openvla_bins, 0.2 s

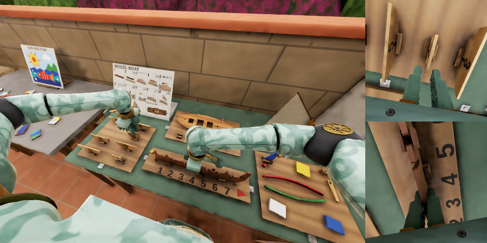R 51 198 532, 0 68 73, -29 70 -65, 6. L -248 52 633, -1 68 73, 28 -70 66, 16. Base. Head 17 47. Camera 572, 0 -68 -73

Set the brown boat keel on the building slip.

128 130 131 128 128 128 0 128 128 128 128 128 128 36 128 128 128 128 128
